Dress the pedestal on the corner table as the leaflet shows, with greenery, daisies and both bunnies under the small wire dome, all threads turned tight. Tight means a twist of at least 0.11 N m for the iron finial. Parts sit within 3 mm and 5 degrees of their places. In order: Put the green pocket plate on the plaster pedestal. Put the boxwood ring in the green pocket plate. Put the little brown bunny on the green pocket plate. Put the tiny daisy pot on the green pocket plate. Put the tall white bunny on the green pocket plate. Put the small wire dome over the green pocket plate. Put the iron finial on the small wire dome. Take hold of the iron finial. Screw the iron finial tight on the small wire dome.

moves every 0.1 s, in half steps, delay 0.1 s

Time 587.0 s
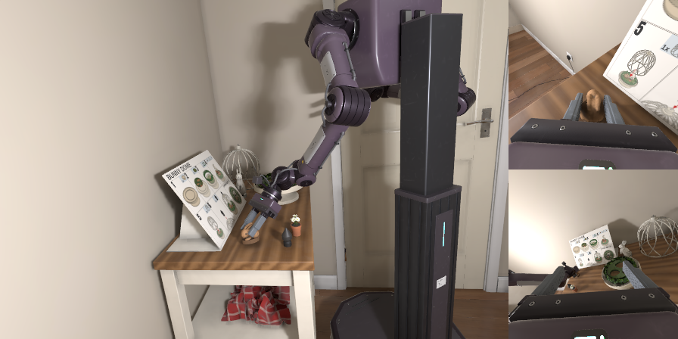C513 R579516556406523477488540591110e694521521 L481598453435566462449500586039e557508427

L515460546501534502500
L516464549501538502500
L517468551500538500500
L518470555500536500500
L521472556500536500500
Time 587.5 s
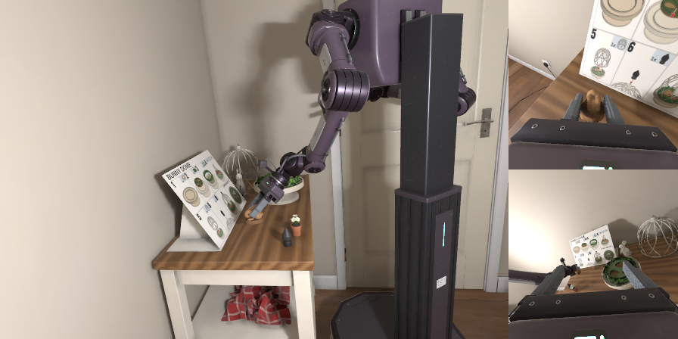C513 R579516556406523477487540591110e694521521 L485588467426566485480500598039e554498419

L520474554500538500500
L521476556501538502500
L521476558501538502500
L523476556500536500500
L523478558502536499500
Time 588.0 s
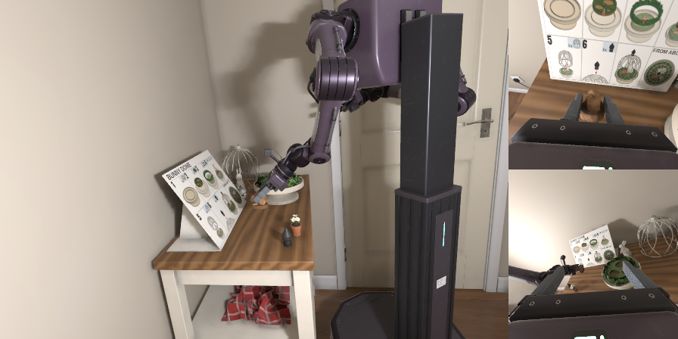C513 R579516556406523477487540591110e694521521 L491581483425566512516500599039e547491415

L523480558502538499500
L523480558500538500500
L525482557500538500500
L528482558500538500500
L528482558500538500500
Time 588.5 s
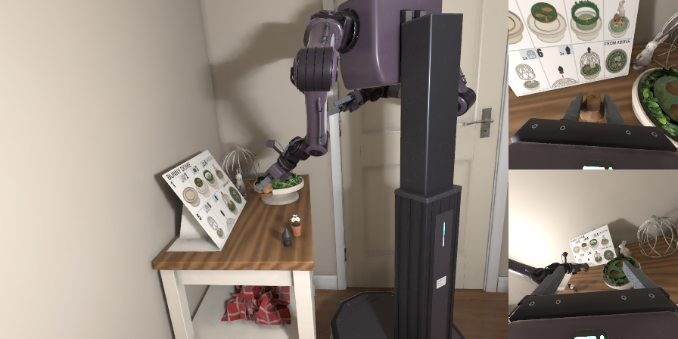C513 R579516556406523477488540591110e694521521 L497576499435566538550500587039e536484414

L528484558500536500500
L527484556500536500500
L527484556502538499500
L527486556502538499500
L530488558500538500500
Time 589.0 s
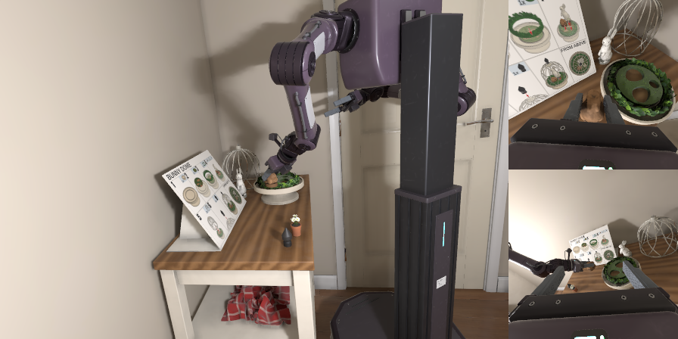C513 R579516556406523477488540591110e694521521 L505572515452566558577500563039e524479417

L532488557500536500500
L531488555500536500500
L531492555500538500500
L529494556500538500500
L530496553500538500500
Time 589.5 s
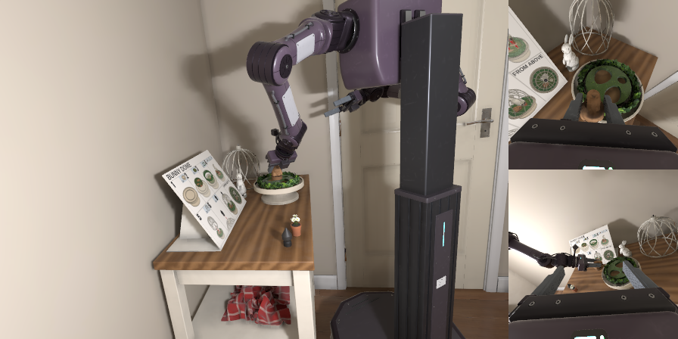C513 R579516556406523477488540591110e694521521 L512570532476566571595500532039e511477425

L532498553500538500500
L532502553500536500500
L530512551500536500500
L527520544500536500500
L520524529502530499500
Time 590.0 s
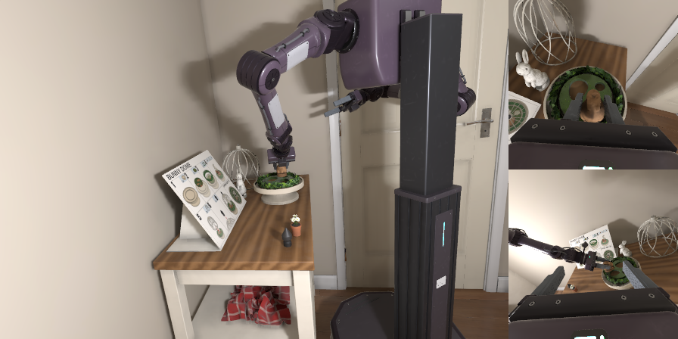C513 R579516556406523477488540591110e694520521 L520572547502566575600500497039e505480434

L513524515502524499500
L508514504
L504502501500504500500
hold
hold
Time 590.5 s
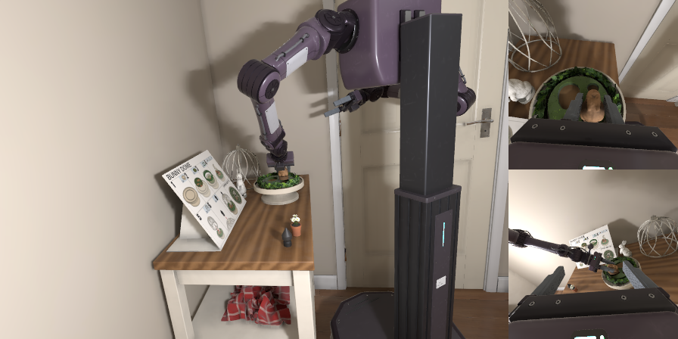C513 R579516556406523477488540591110e694520521 L523577550514565574598500482039e504485438

L500508500501500504500
L500518500502500506500
L502522499
L501520497
L503512497
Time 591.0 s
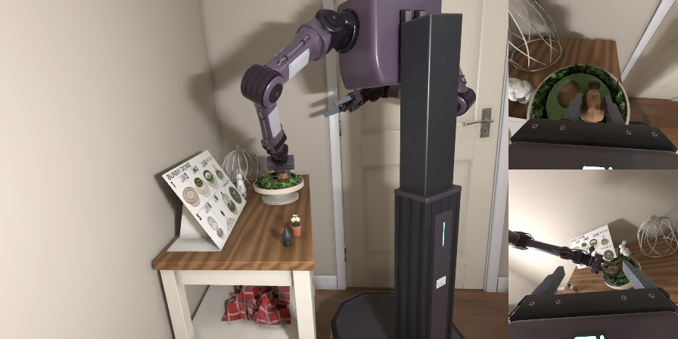C513 R579516556406523477488540591110e694520521 L522581550512565575598502482039e506488438

hold
L504498499
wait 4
L504498499
hold
hold
hold
L502498499500500500515
hold
hold
hold
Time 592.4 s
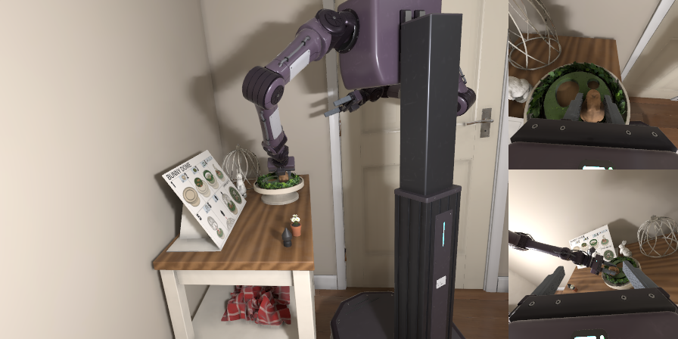C513 R579516556406523477488540591110e694520521 L523582550512565575598502482039e507490439

hold
hold
L501488491
L499468477
L495450466e474436485
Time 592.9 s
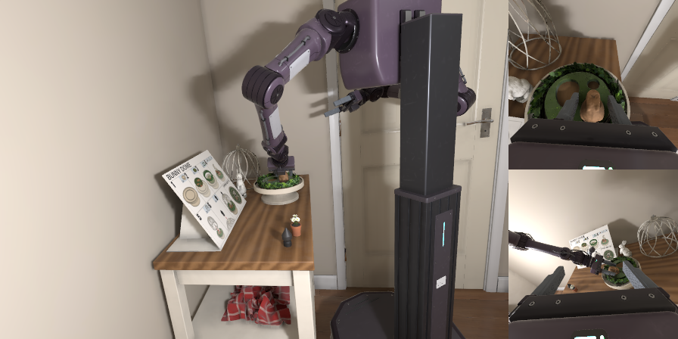C513 R579516556406523477488540591110e694520521 L523581549512565575598502482054e506488438

L494440458
L498442461e449400519
L499452471e442402549
L501468485e455430555
Le479470532
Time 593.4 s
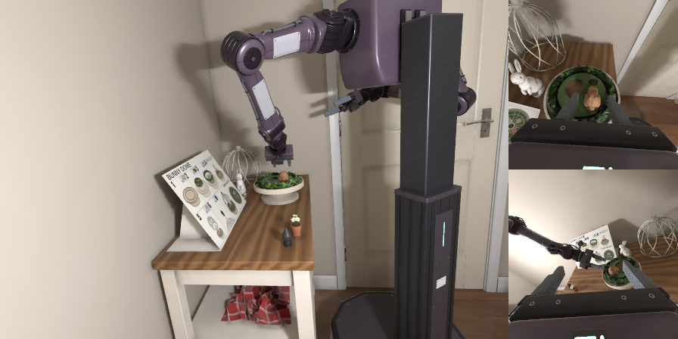C513 R579516555406523477487540591110e694520521 L521567539512566575598502482054e494464442

hold
hold
hold
L503498497
L503500495500500500504
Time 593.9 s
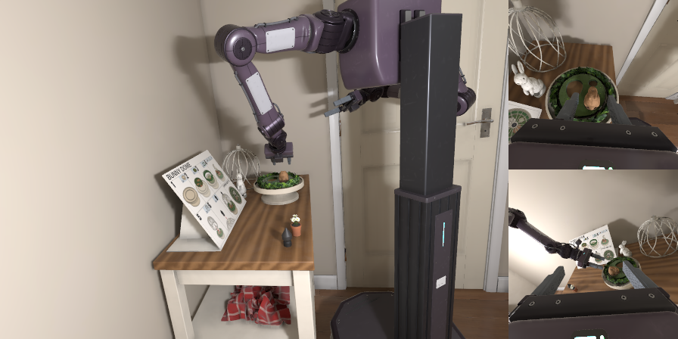C513 R579516556406523477488540591110e694520521 L521565539512565575598502482054e491460446

L503504472500498500500
L504510442500494500500
L505514418500494500500e489484518
L505516406500492500500e498494501
L505516401500490500500e503504489
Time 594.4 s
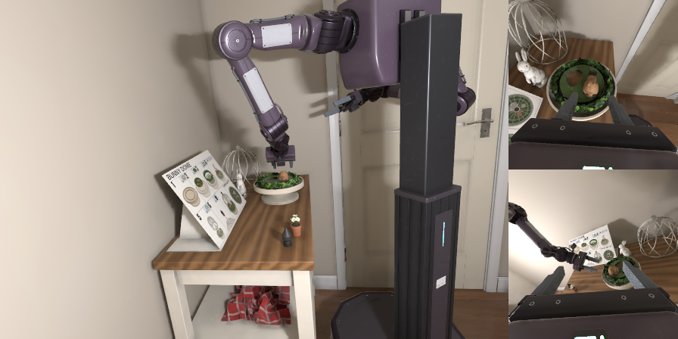C513 R579516556406523477488540591110e694520521 L521568528510566575599502485058e489456451

L505516401500492500500
L505516406500492500500
L505516406500492500500e515516474
L506516403500492500500e515518470
L506516403500490500500e521522468
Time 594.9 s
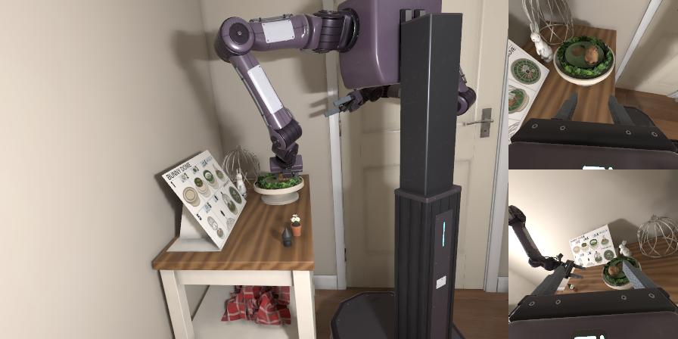C513 R579516556406523477487540591110e694520521 L522572501504566575600501493058e491458446

L506518403500490500500e522526470
L505520408500492500500e522532472
L505522406500492500500e526536470
L506526403500492500500e531538467
L505530408500492500500
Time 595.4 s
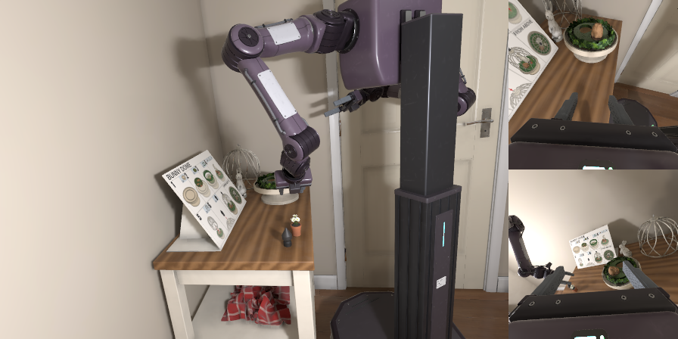C513 R579516556406523477488540591110e694520521 L522578474498566575600501502058e497465438

L506532411500490500500
L503532434500492500500
L502532455
L501520478498498501500
hold
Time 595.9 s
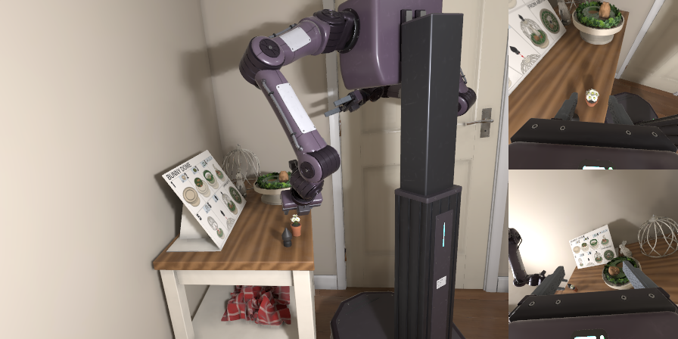C513 R579516555406523477487540591110e694521521 L523587453494565576600500508058e508475428

hold
hold
hold
hold
L501522515
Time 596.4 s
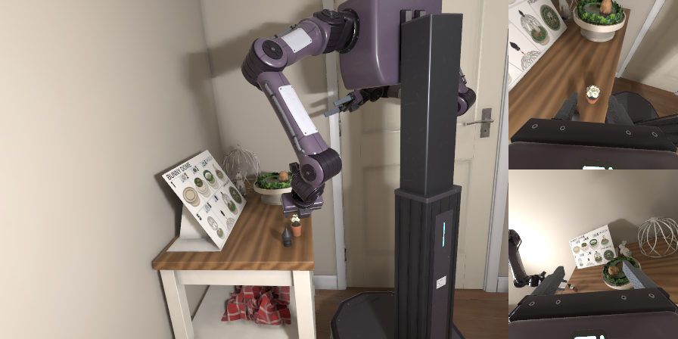C513 R579516556406523477488540591110e694521521 L523588453493566575600500508058e508476428

L498546532502498499500
L497552537
L500548532500500500460
L500538525498500501460
L501526516498500501460
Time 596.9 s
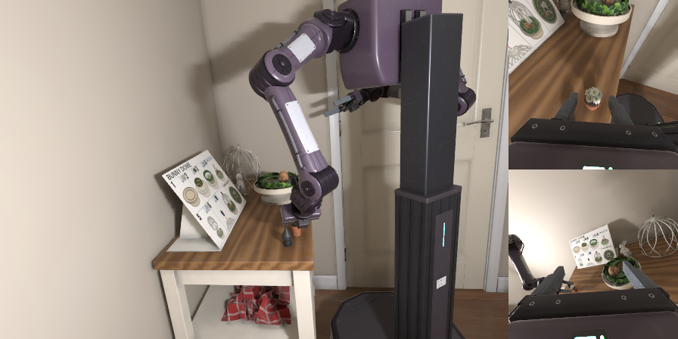C513 R579516556406523477488540591110e694521521 L522599461493565576600500509058e512483428

L501512508
hold
L502498499500500500460
L503498501500500500465
hold
hold
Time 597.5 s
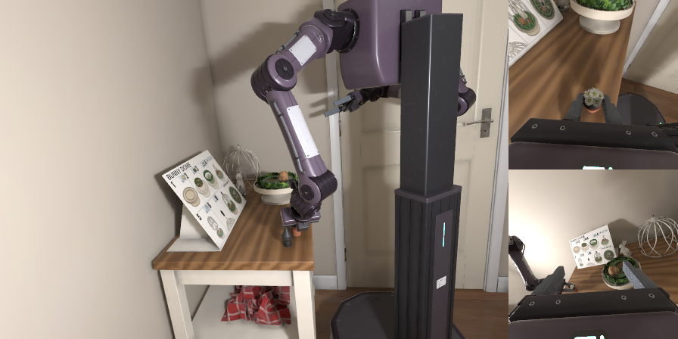C513 R579516556406523477488540591110e694521521 L522602462493566575600500509035e513485428

L502498499
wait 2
L503472520500502500500
L504444545500506500500
L503434566500510500500
L504432581502512499500
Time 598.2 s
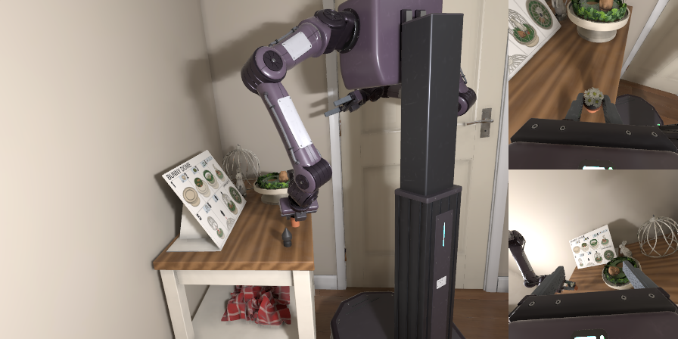C513 R579516555406523477488540591110e694521521 L522594469495566575600500506035e507480431

L504434587502514499500
L504438589500514500500
L507440590500514500500
L507442592502514499500
L506446593502514499500
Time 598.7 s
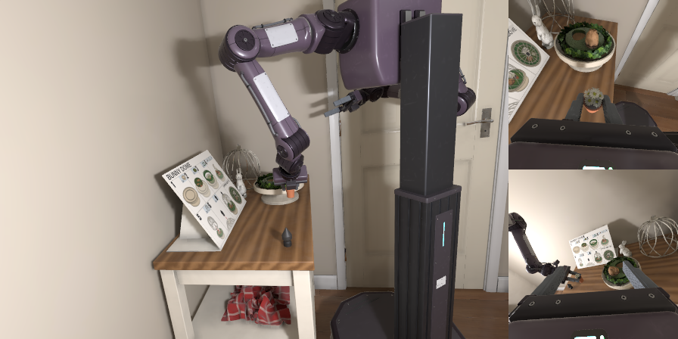C513 R579516556406523477488540591110e694521521 L523577494505566575600500493035e494463442

L504448596500514500500
L504450596500514500500
L504454596500514500500
L506458599500514500500
L506464599500514500500
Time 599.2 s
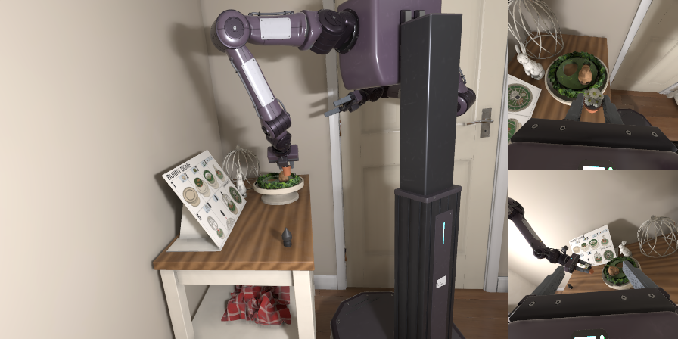C513 R579516556406523477488540591110e694521521 L524564521515566574598500480035e489450452

L504472602500514500500
L505482604502514499500
L504496602500512500500
L503516598500512500500
L502544583501514502500
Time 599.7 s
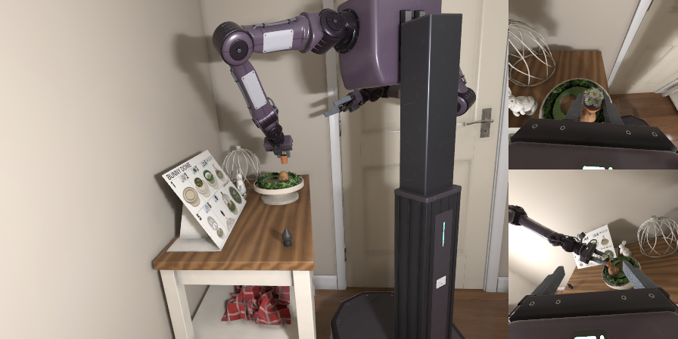C513 R579516556406523477488540591110e694521521 L525560550524565572595500468035e490458450

L504568562500514500500
L506572536500512500500
L507560515498508501500
L506532500
L503508497
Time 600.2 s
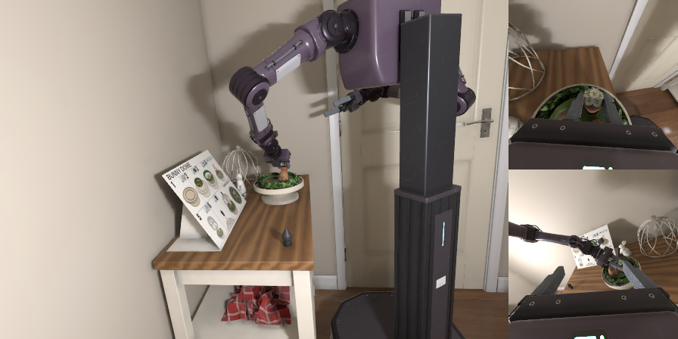C513 R579516556406523477488540591110e694521521 L525577563532566568591500458035e497487453

hold
hold
hold
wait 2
L501498497
hold
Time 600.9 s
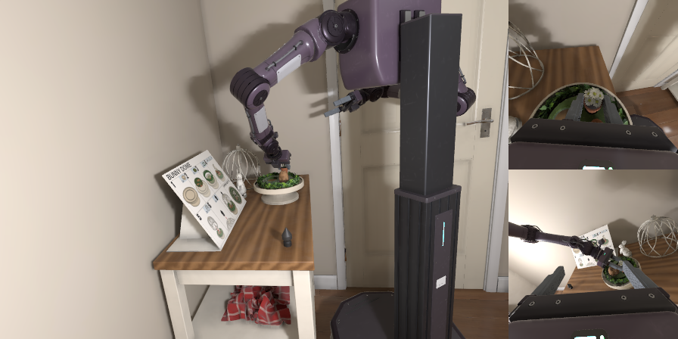C513 R579516556406523477488540591110e694521521 L525577563532566568591500458035e498488453

hold
hold
L504508499
L504518501
L504522501
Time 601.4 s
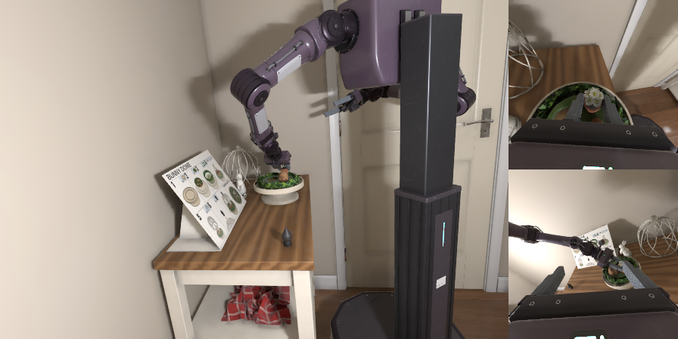C513 R579516556406523477488540591110e694521521 L525579562532566568591500458035e498489453

L504520499
L501512497
hold
hold
L504500499500500500510
hold
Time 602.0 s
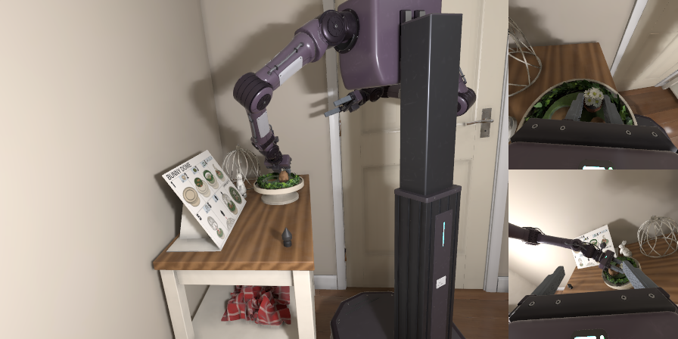C513 R579516556406523477488540591110e694520521 L525582563532565569591500458035e499492454

hold
hold
L502500499
hold
L500486494
L494466481
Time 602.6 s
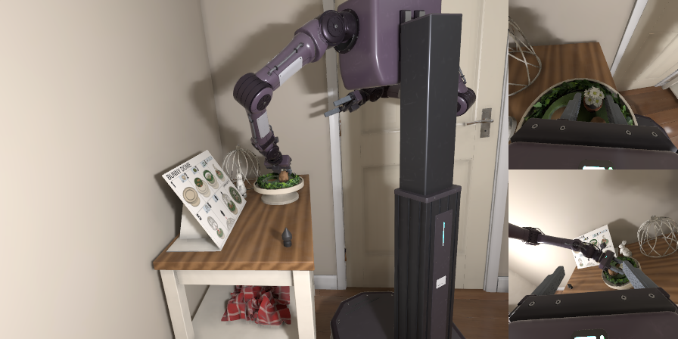C513 R579516556406523477488540591110e694521521 L525583563532566569591500458045e499492454

L487450468
L486440463
L486440465
L491452472
L496470482
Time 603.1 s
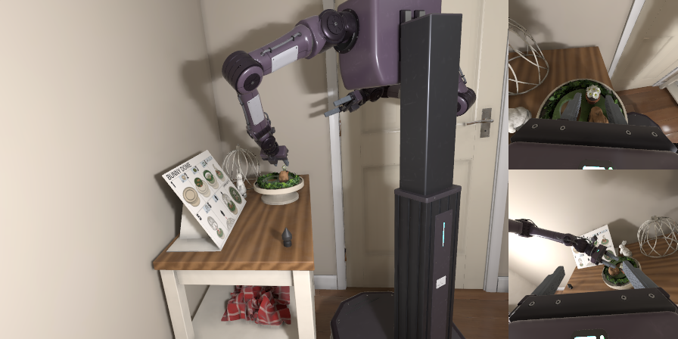C513 R579516556406523477487540591110e694520521 L522569555532566569591500458045e493475449

hold
hold
hold
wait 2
L504498499
L506498498
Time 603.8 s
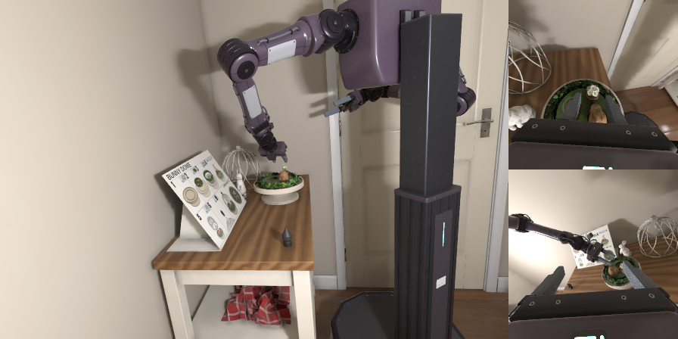C513 R579516556406523477488540591110e694521521 L521566553532565569591500458045e492469449

hold
hold
hold
L473498507493494504522
L443498513485486507500
